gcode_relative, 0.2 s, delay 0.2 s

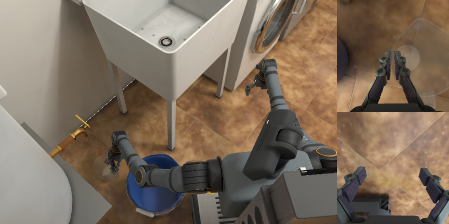R 640 -216 293, 0 0 -100, 0 -100 0, 106. L 335 605 119, -42 27 -87, 50 87 3, 6. Camera -239 305 1574, 53 -1 -85, -8 -100 -3

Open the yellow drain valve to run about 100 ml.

T2 G91 G1 X0.0 Y0.0 Z0.0 A0.0 B0.0 C0.0 S40.2
